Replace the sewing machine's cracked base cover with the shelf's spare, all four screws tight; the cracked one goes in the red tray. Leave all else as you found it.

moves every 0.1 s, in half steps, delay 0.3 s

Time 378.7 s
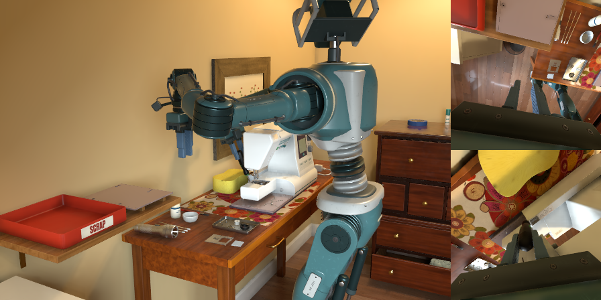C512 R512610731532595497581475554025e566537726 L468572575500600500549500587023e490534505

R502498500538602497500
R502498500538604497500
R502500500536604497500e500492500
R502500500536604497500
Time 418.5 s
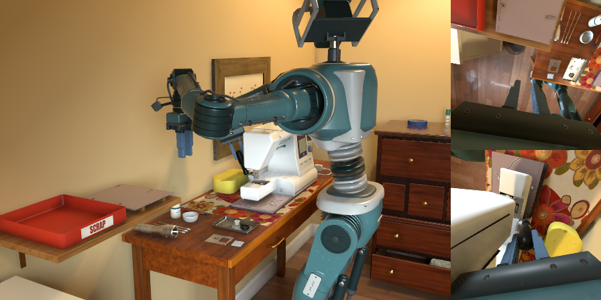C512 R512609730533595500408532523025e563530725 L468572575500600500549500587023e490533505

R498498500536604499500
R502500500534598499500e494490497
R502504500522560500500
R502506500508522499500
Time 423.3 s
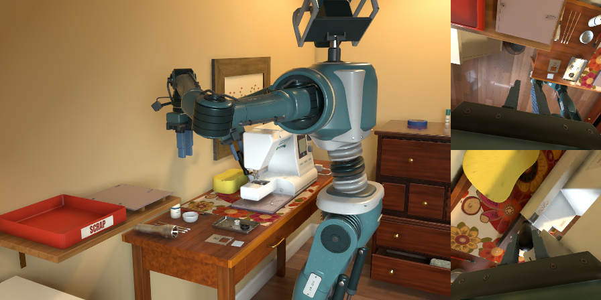C512 R512610730533594499577473558025e565535725 L468572575500600500549500587023e491533505

R500500500478440502500
R500496502494486503500
R498494502514540501500
R498496500530582499500
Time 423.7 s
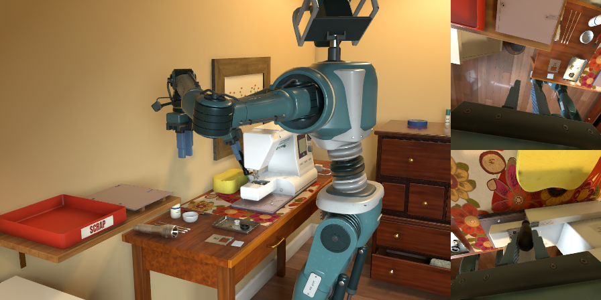C512 R511610730533594500526491596025e565536725 L468572575500600500549500587023e491533505

R500498500536600499500
R500498500536602501500
R500498500536604501500
R502500500536604499500e500492500
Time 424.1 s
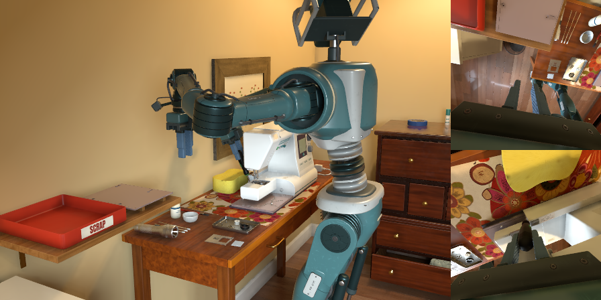C512 R511609730533594499568477570025e565536725 L468572575500600500549500587023e491533505

R502500500536604499500
R500498498538602499500
R500498500538602499500
R500500500536604501500
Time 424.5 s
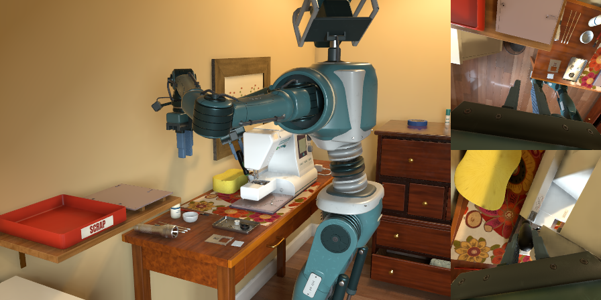C512 R512609730533595499594467494025e565535726 L468572575500600500549500587023e490534505

R500500500536604501500
R500500500536604499500e498490498
R500498498536604499500
R500498498538604501500
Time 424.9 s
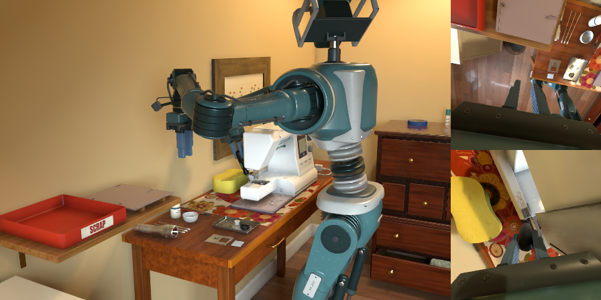C512 R512609730532595499560479423025e565535726 L468572575500600500549500587023e490534505

R500500500538604501500
R500500500536604499500
R500500500536604499500
R500500500536602499500
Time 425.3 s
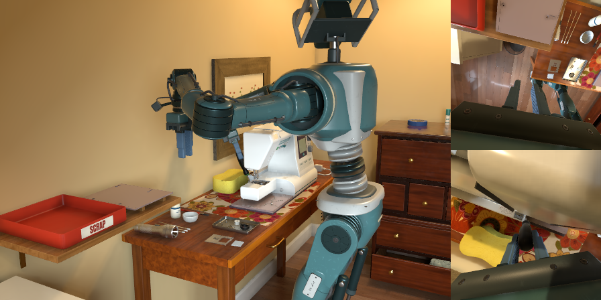C512 R512609730532595500486505401025e565533725 L468572575500600500549500587023e490534505

R500500500536602499500e496492500
R500500500538604501500
R500500498538604501500
R500500500536604499500
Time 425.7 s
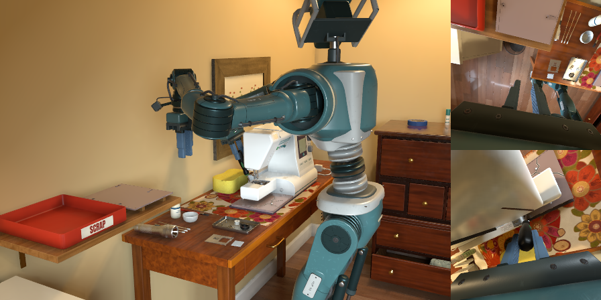C512 R512609730533594499422527443025e564532725 L468572575500600500549500587023e490534505

R500500500536604499500
R500500500536604499500e493486495
R500498500536604499500
R498498500536604499500
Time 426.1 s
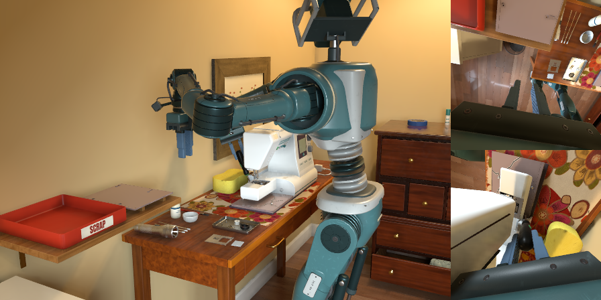C512 R512609730533595500408532523025e563531725 L468572575500600500549500587023e491533505

R500500500536602499500
R500500500534596499500
R500498500522560500500
R500498500508522501500
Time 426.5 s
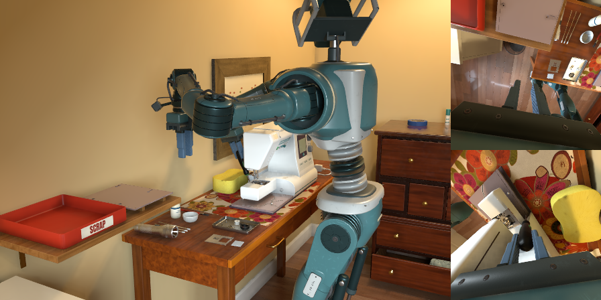C512 R512609730533594499454517587025e562529724 L468572575500600500549500587023e491533505

R500500500
hold
hold
hold
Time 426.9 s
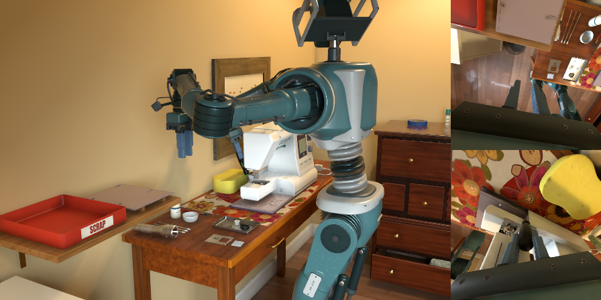C512 R512609730532595499479508597025e562528724 L468572575500600500549500587023e491533505

R502500500
R504504500
R504506502
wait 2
R500504500
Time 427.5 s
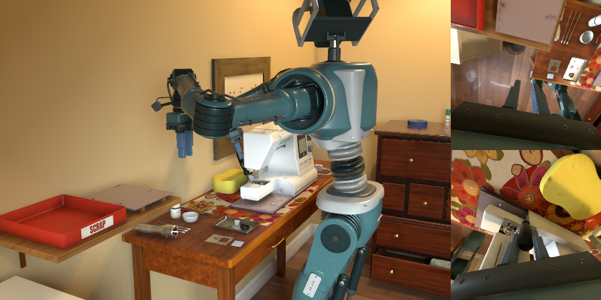C512 R512610730532595499479508597025e563528724 L468572575500600500549500587023e491533505

R498506500498494500500
R498506500486458499500
R500504500472418501500
R500504500464398501500
R500504500462396501500
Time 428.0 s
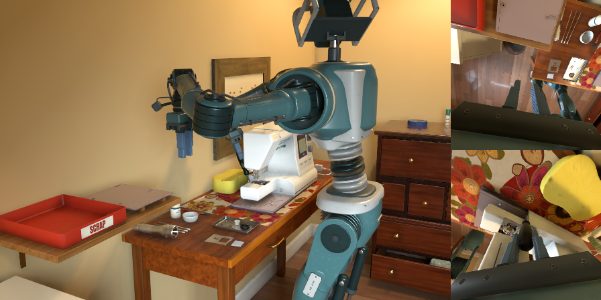C512 R512610730533594500467512593025e562529724 L468572575500600500549500587023e491533505

R502504500462396501500
R502504500462394501500
R502504500462394501500
R500504500462396501500
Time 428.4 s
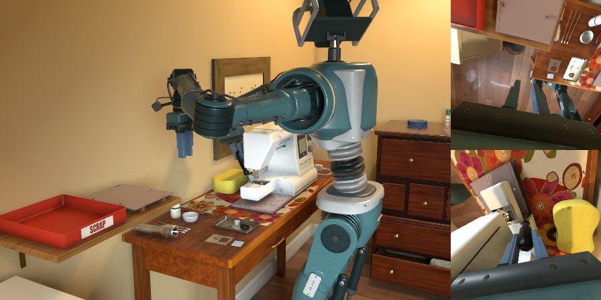C512 R512610730533594500413531539025e563531724 L468572575500600500549500587023e491533505

R500504500462396501500
R500504500462396501500e504500502
R502504500462396501500
R500504500462396501500
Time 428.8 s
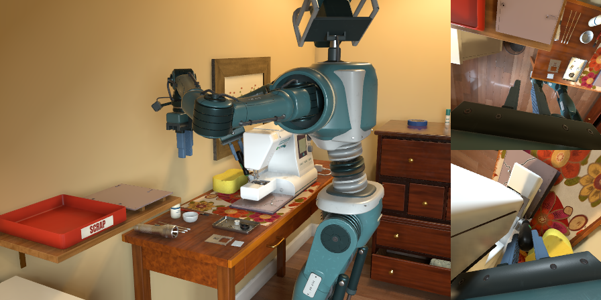C512 R512610730533594500411531467025e563532725 L468572575500600500549500587023e491533505

R500504500462396501500
R500504502462396501500
R502504502462396503500
R502504502462396503500
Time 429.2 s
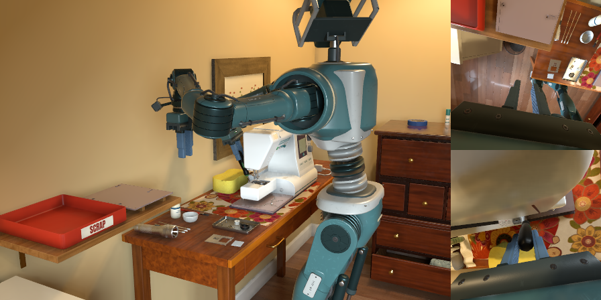C512 R512610730533594500471510405025e564533725 L468572575500600500549500587023e490533505

R500504500464396501500
R498504500464396501500
R500504500462396501500
R500504502462396501500e504502502
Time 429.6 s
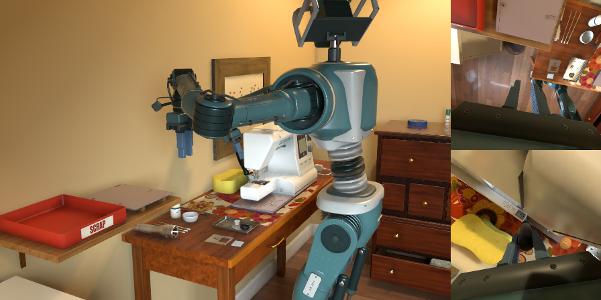C512 R512610730533594500547483413025e564535725 L468572575500600500549500587023e490533505

R500504502462396501500
R498504500464396501500
R500504500464396501500
R500504500462396501500
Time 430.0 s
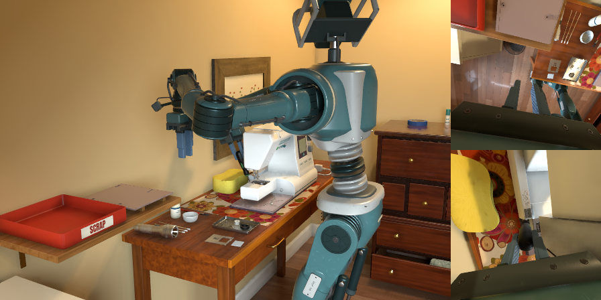C512 R512610730533594499592467478025e564535725 L468572575500600500549500587023e490534505

R500504500462396501500e500500500
R500504500462396501500
R500504500462396501500
R500504500466404501500
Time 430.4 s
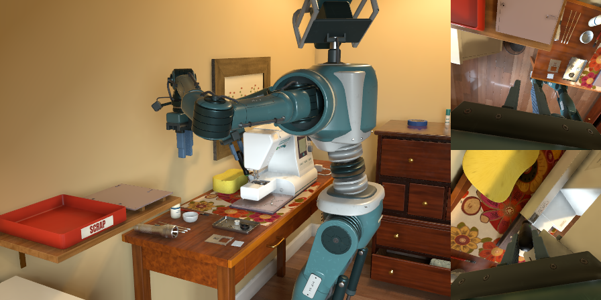C512 R512610730533594500577473557025e565536725 L468572575500600500549500587023e490534505

R500500500478440502500
R500496500494486503500
R498496500514540501500
R498496500530582499500
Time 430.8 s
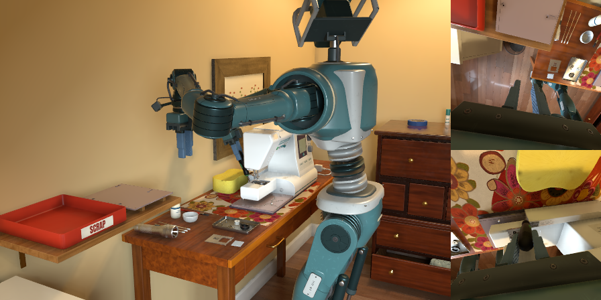C512 R512610730533594500526491596025e565537725 L468572575500600500549500587023e490533505

R500498500536600499500
R500498502536602501500
R500498502536602501500e498490500
R500500500536604499500
